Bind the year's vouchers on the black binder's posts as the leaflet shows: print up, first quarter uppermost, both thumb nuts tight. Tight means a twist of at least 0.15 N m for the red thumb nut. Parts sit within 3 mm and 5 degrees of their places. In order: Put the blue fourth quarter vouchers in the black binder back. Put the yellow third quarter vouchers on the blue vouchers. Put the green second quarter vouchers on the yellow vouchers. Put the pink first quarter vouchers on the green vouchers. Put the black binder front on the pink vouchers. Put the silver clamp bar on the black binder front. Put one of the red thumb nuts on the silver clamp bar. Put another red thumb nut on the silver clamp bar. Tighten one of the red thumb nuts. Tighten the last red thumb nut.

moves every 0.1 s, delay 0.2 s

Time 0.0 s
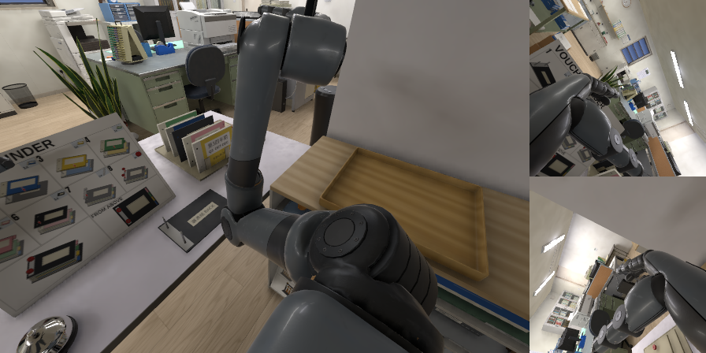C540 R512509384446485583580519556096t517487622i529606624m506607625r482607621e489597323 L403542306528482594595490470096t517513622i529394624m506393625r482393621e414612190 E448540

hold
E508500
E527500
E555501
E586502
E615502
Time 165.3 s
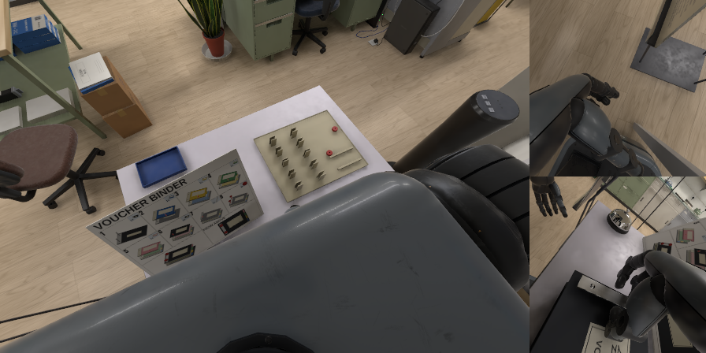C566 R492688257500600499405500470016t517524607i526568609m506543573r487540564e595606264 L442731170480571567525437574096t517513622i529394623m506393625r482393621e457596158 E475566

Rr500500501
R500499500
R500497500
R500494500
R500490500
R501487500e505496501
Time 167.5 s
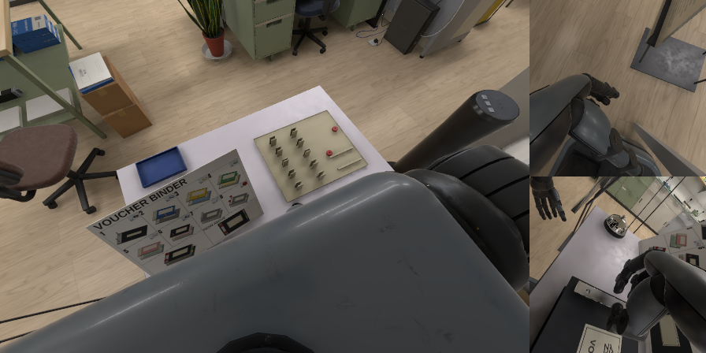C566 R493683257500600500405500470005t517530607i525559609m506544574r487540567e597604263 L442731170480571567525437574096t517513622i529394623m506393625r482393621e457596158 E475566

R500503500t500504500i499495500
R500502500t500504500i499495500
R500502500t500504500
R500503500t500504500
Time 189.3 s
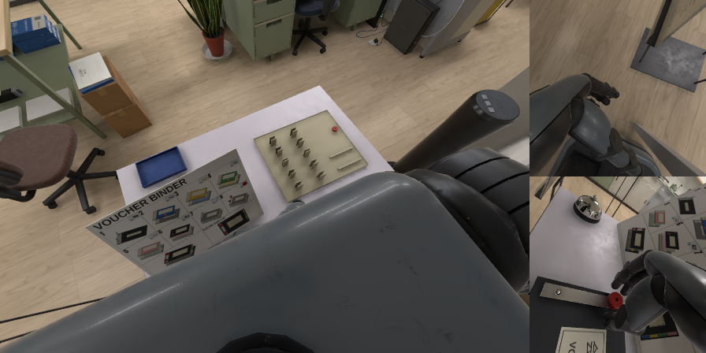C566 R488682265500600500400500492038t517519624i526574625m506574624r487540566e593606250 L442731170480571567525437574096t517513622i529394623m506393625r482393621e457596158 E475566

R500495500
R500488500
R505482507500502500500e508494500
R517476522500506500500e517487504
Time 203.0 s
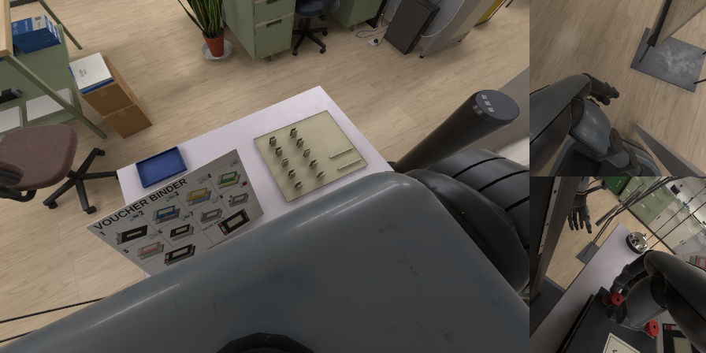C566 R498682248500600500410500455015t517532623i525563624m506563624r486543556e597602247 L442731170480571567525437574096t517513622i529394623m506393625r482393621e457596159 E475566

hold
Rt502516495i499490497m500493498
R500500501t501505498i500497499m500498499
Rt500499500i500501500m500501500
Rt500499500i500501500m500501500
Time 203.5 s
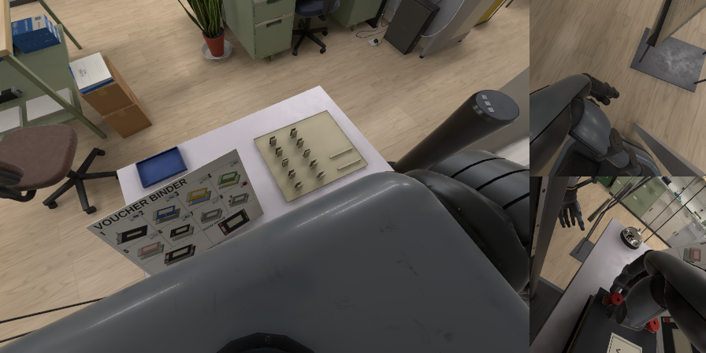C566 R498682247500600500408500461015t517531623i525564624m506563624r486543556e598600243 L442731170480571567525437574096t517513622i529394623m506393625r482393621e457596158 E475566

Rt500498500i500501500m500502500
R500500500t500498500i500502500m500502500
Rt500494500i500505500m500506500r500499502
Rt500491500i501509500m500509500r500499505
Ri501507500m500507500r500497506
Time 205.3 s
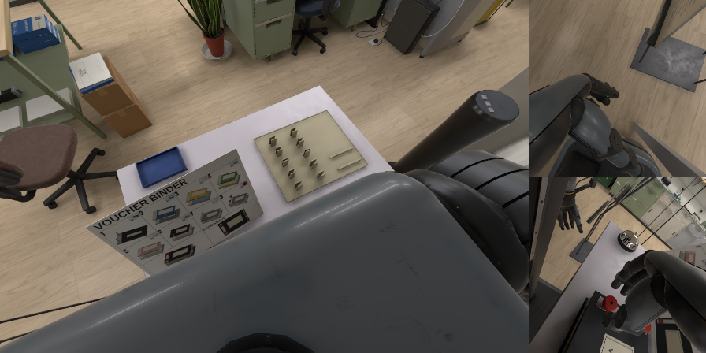C566 R498676247500600500408500461038t517519624i526574625m506574624r487540566e598599242 L442731170480571567525437574096t517513622i529394623m506393625r482393621e457596158 E475566

R500477500
R500485500e503497500
Re502499502
hold
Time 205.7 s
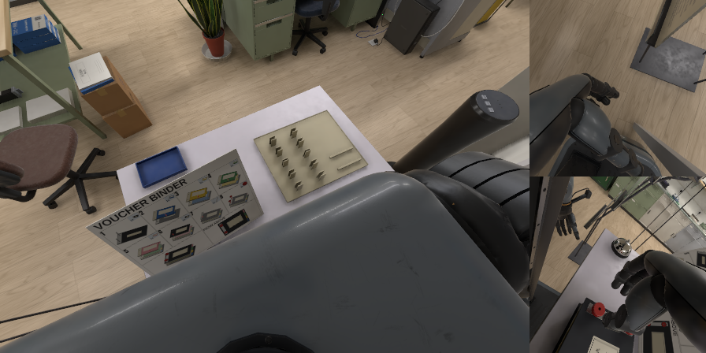C566 R498666248500600500408500460038t517520624i526574625m506574624r487540566e601596240 L442731170480571567525437574096t517513622i529394623m506393625r482393621e457596158 E475566

hold
B496500497
B485500487
B469501475
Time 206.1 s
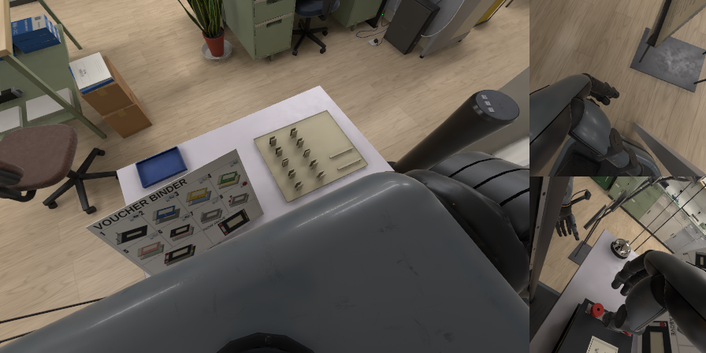C566 R498666247500600500408500461038t517520624i526574625m506574624r487540566e601596241 L442731170480571567525437574096t517513622i529394623m506393625r482393621e457596158 E475566

B456501468
B449501466
B448501463
L499500501 B452500464
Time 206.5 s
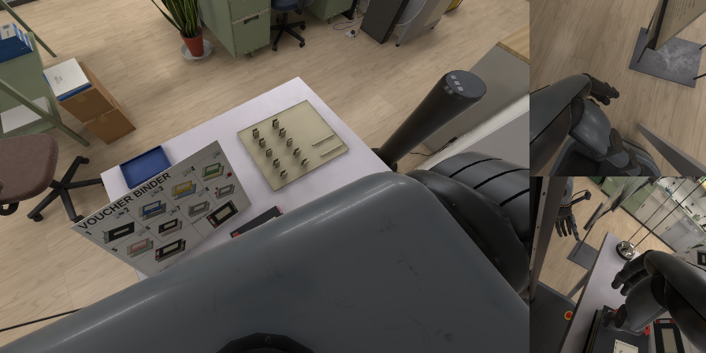C566 R498666247500600499408500460038t517520624i526574625m506574624r487540566e599596244 L442731169480571567525437574096t517513622i529394623m506393625r482393621e456596160 E475566

B462500472
B476499482
hold
hold
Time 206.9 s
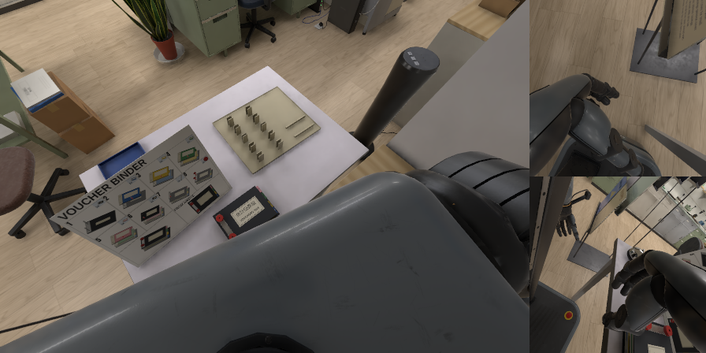C566 R498666248500600500408500460038t517519624i526574625m506574624r487540566e600596244 L441732171480571568525437573096t517513622i529394623m506393625r482393621e456596160 E475566

hold
L500500500
hold
hold
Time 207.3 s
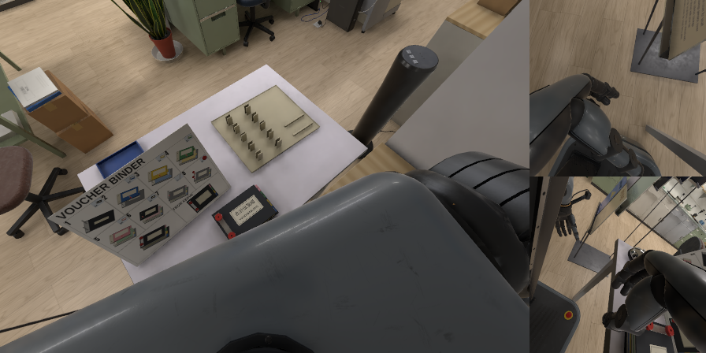C566 R498666247500600499408500460038t517520624i526574625m506574624r487540566e601596240 L442731169480571567525437574096t517513622i529394623m506393625r482393621e457596157 E475566

L500500500
hold
hold
hold
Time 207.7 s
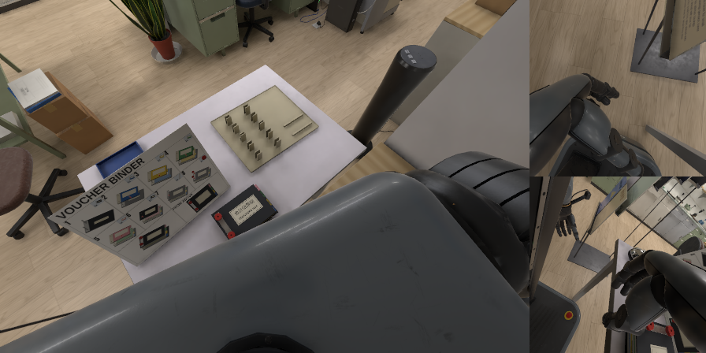C566 R498666248500600500408500460038t517520624i526574625m506574624r487540566e601596241 L442731170480571567525437574096t517513622i529394623m506393625r482393621e457596159 E475566

B500500500 E504501
E523502
E551505
E574507
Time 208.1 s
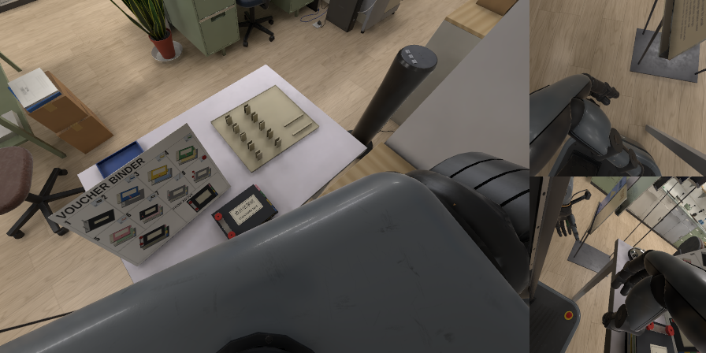C566 R498666248500600500408500461038t517520624i526574625m506574624r487540566e601596240 L441731171481571568526437573096t517513622i529394623m506393625r482393621e456596159 E476566

E577507
E557505
hold
hold
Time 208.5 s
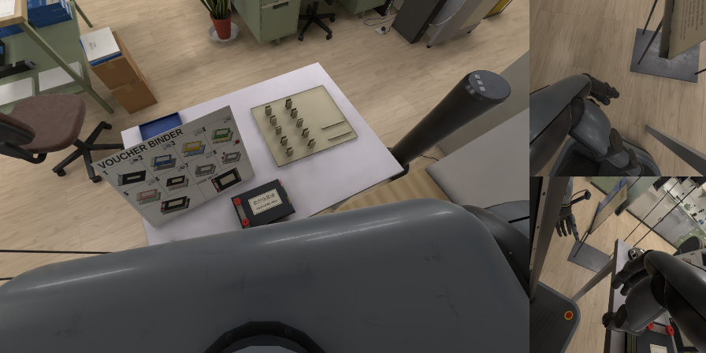C567 R502665248500600500401500489038t517520624i526574625m506574624r487540566e598596211 L425731191501571570546437563096t517513622i529394623m506393625r482393621e436596175 E492568

hold
hold
hold
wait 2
Rt508504500i501506501m500502501r500500501
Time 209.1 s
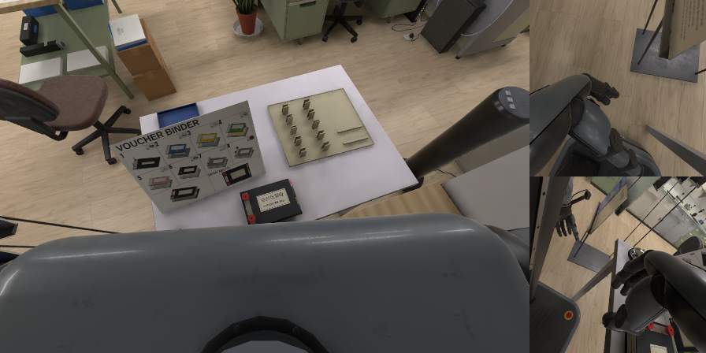C568 R503665248500600500400500496038t517520624i526574625m506574624r487540566e597596205 L422731196506571570550437560096t517513622i529394623m506393625r482393621e432595180 E496568

Rt533519497i503527498m500516504r500499510
Rt550540483i505548488m500544500r500514539
Rt546558466i506555477m500564487r496560551
Rt516564456i505542476m500560476r491601522
Rt493548465m500534480
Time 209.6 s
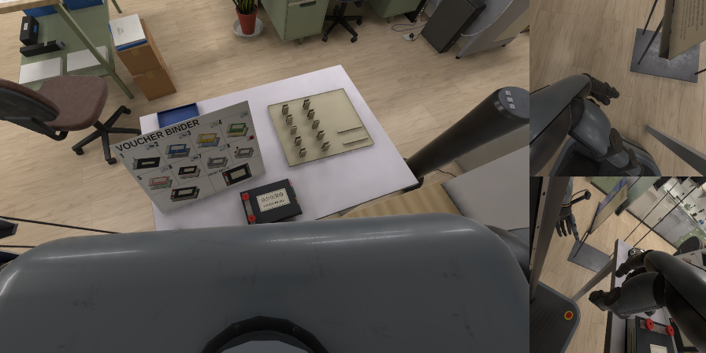C568 R503665248500600500400500496046t558543617i529609620m506602628r487542591e596596205 L422731196506571570550437560096t517513622i529394623m506393625r482393621e432595180 E496568

Rt485527481i501509491m500514488
Rt491509494m500507493r499513490
Rt494504498i500502497r499507493
Rt496503498i500503496
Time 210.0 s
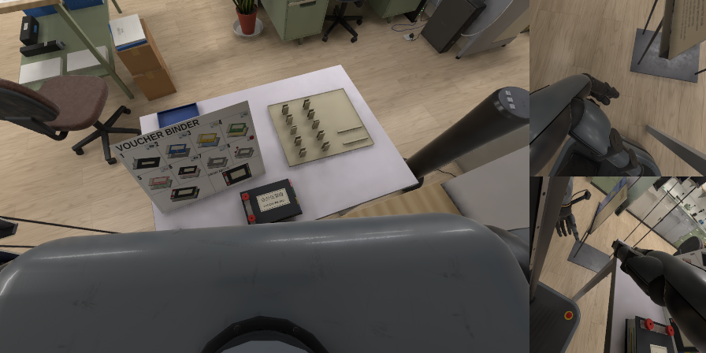C568 R503665248500600500400500496029t563600576i533641599m506649606r479639603e597596205 L422731196506571570550437560096t517513622i529394623m506393625r482393621e432595180 E496568

Ri500503497 Lr501513502
Rm500501499 Lr504545493
Ri500502497 Lr505561469
Ri500502498m500501499 Lr504550451
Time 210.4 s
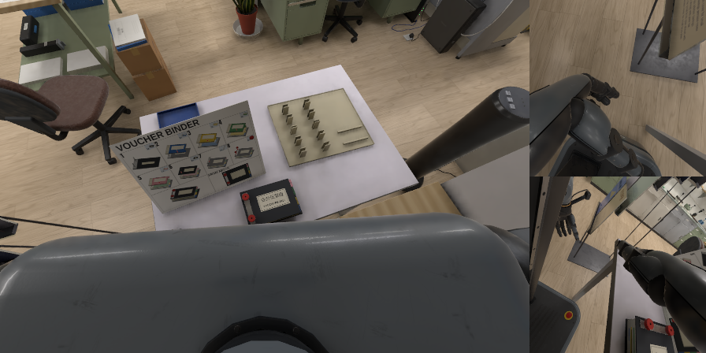C568 R503665248500600500400500496028t558603574i533642598m506653601r478644597e597596205 L422731196506571570550437560096t517513622i529394623m506393625r483400622e432595180 E496568

Ri500500499m500501499 Lr501525453
Ri500499500 Lr500506474
Ri500499501
Lt500499500i500501500m500501500r500500497
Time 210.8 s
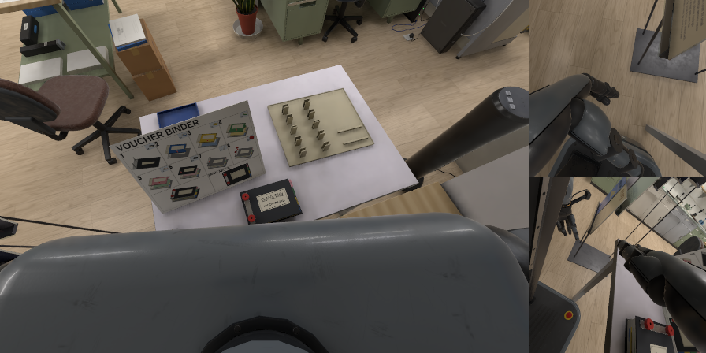C568 R503665248500600500400500496029t558603574i533643596m506655600r478644597e596596205 L422731196506571570550437560096t517513622i529394623m506393625r487460573e432595180 E496568

R509505513500498501500 L501488507505500500500t500494502i499506501m500507500
R521512532500495503500 L502472517513499501500t500488502i499511501m500512500
R528516544499494504500 L503462523517498502500t500486502i499514501m500512500
R529516547499494504500 L504459526518499502500t500489500i499513500m500512500
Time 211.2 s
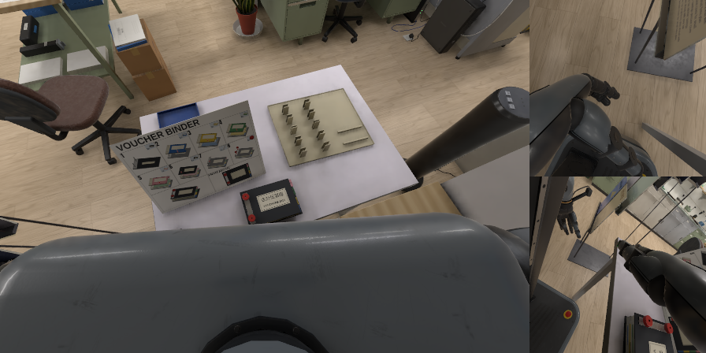C568 R506667253499600500400499494029t558603574i533643596m506655600r478644597e598596207 L423727199505567574550434556096t517510623i529398624m506397625r487460567e432594179 E496568

R529516546499493503500 L504460526519499501500t500491499i499512500m500512500e490480489
R528516546500493503500 L503460525519498500500t500491499i499511500m500512500e488482492
R527516546500494504500 L502461525519498499500t500488500i499512500m500512500e488484494
R528516545500494503500 L503462526518499499500t500487500i499511500m500512500e485486497
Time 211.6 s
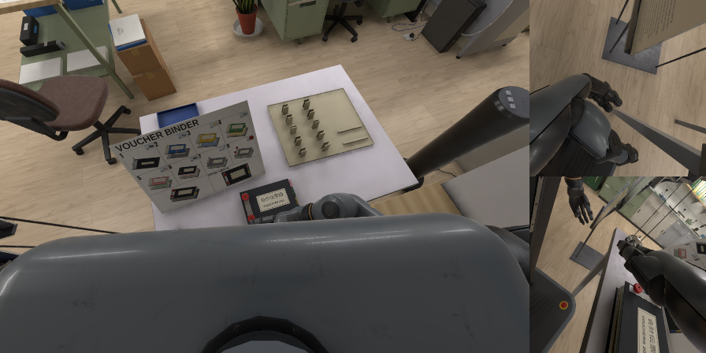C568 R518673273493600498402492484029t558603574i533643596m506655600r478644597e604599223 L423709210502545589550423538065t517495624i527414625m506412625r487460567e429584172 E496568

R529516546500494503500 L504462526517499498500t500489500i500505500m500505500e479488501
R529516546499494503500 L504462527517499497500t500497500i500504500m500505500e474490506
R524517540499495503500 L504462528517498495500t500498500m500503500e471492510
R518518531500496502500 L504462530517498494500t500501500m500501500e469494513
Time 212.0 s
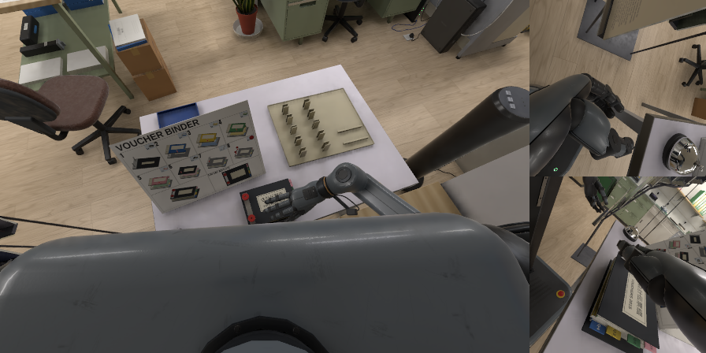C568 R530680293486599496404486475029t558603574i533643596m506655600r478644597e603603237 L425691221501522598548414519040t517482624i526425625m506424625r487460567e423577170 E496568

R511521519500497501500 L504464530516498493500t500493499i500504499m500504499r500500498e468496517
R505524507 L505466529514498492500t500498500i500500499m500501500r500500499e468498520
R501522501 L506467531514498491500t500495499i500502499m500503499e469499523
R500517500501500499500 L506466535514498489500t500501500i500498500m500499500r500500501e475498520
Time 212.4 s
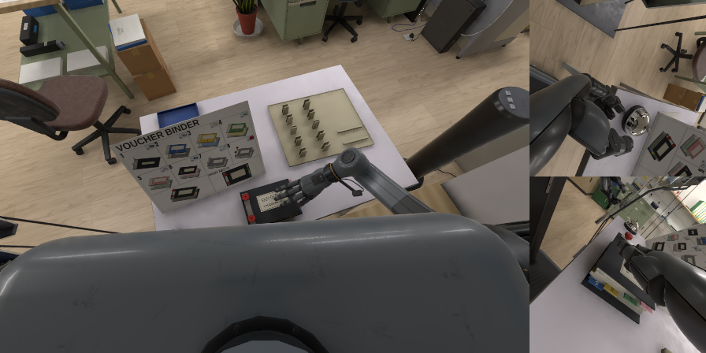C568 R537689305483598494406482470029t558603574i533643596m506655599r478644597e599607249 L427674234498499600539408500035t517479623i526429624m506427624r487460566e410574175 E496568

R500513500 L507469537512498487500e482495514
R501513500m500498502 L508473537510498485500i500498501
R501512499m500498502 L510477539508497482500
R500509498m500496504r500497503 L511480542507496480500
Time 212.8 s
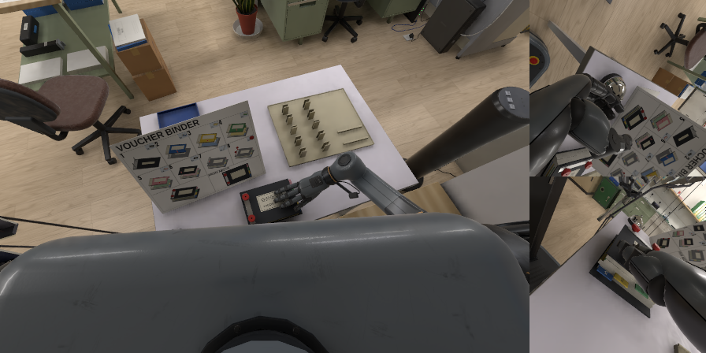C568 R537695305482598494407481470031t558603574i534645594m506657597r478646595e595609251 L430660249493482598521404484035t517479623i526428624m506427624r487460567e399572183 E496568

Rm500496505r500497504 L513486544503495477500
Ri499495506m500495506 L515492544500495475500
Rm500494507 L519497539496494474500
Ri499494507m500493508r501495506 L521502535492493473500
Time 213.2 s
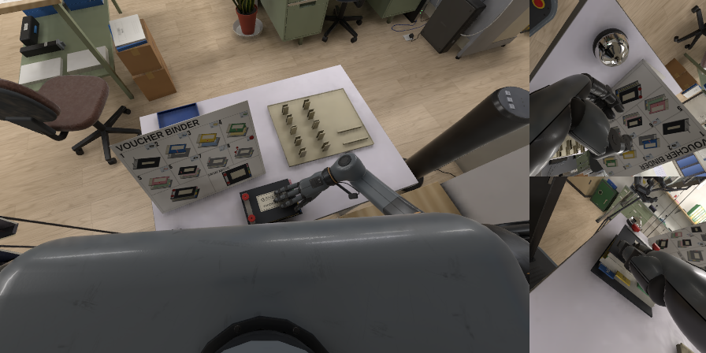C568 R537696306479598494407478470032t558603574i534646592m506658595r478647594e594610252 L435652268480479596491403477036t517479623i526427625m506427624r487460567e395573188 E496568

Rm500493508 L522506531489493473500
R501507499i499494507m500493509 L524510528487492474500
Ri499494507m500492510r501495506 L525512525484492475500
L525511522482492476500e509522509
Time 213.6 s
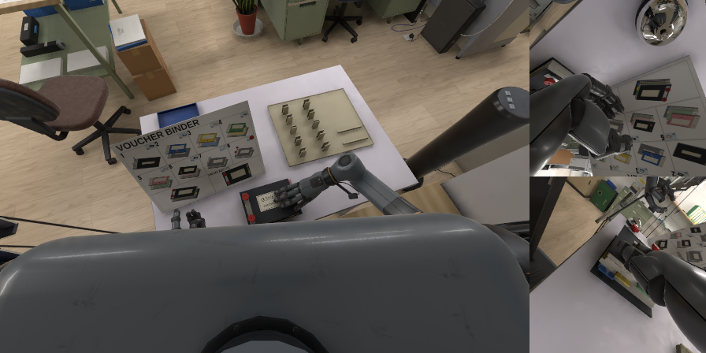C568 R537696306478597494407478470031t558603574i534645593m506657596r478646595e594610252 L443654282465502594455412485036t517479623i526427625m506427624r487460567e396579191 E496568

Ri499494508m500491510r501494506 L525511520481492477500e503523519
Ri499493508m500490511 L526512518480491477500e499523527
Ri499492509m500490511r501494506 L527511515478491478500e497523533
Ri499492509m500490511 L528510512477492479500
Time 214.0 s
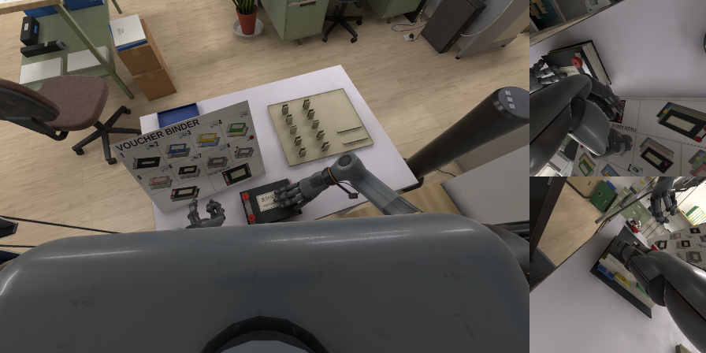C568 R537696306478597494407477470030t558603574i534645594m506656597r478645596e594610252 L454660292461539583427432498036t517479623i526427625m506427624r487460567e400589194 E496568

Rm500490511r501494506 L529510509476493480500
Ri499492509m500490512r501494506 L529509507475493481500
Ri499493508m500489512r501494507 L530508504474493482500
Ri499492508m500488513 L530507500474493483500
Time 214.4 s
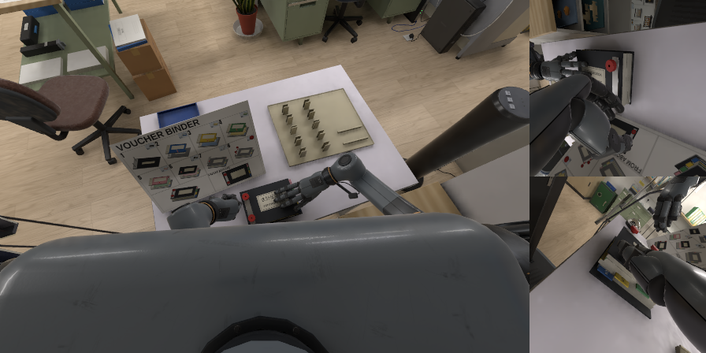C568 R537696306477597494408477469029t558603574i533644595m506655599r478644597e594610252 L467666296471575560409459507036t517479623i526427625m506427624r487460567e400598209 E496568

L532505494473493484500e510515526
Rm500488512r501496505 L533504487473494485500e513514521
Rm500488512 L529508483476496488500e512511514
Rr500496504 L523514482481497491500
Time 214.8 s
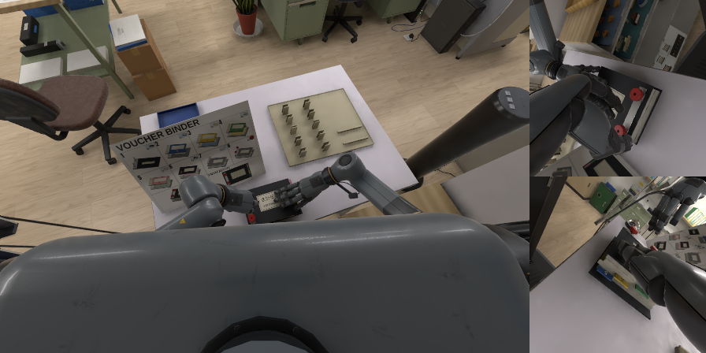C568 R537695306477597494408476469028t558603574i533643596m506654600r478643598e594610252 L482669293489597524401486509036t517479623i526427625m506427624r487460567e402605223 E496568

Rr501495505 L514513487488498494500
Rm500488512 L505506495495499498500
Rr500497503
hold
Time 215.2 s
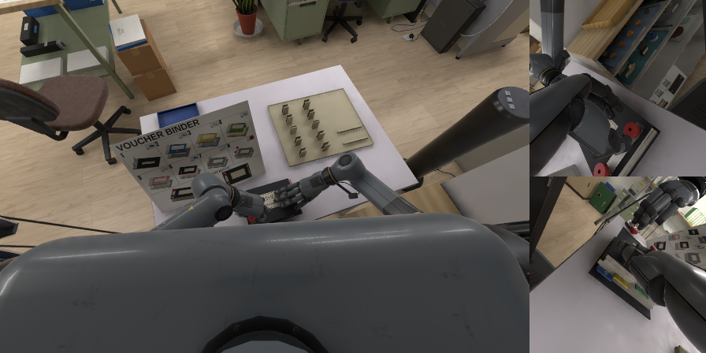C568 R537695306477597494408476470028t558603574i533643596m506654600r478643599e594610252 L491674285500600501400500507036t517479623i526427625m506427624r487460567e407609228 E496568

Rm500487512
Rr500498502
Rm500487513
Rm500487513 L500501502
hold
Rm500486513r500498502
Rm500486514
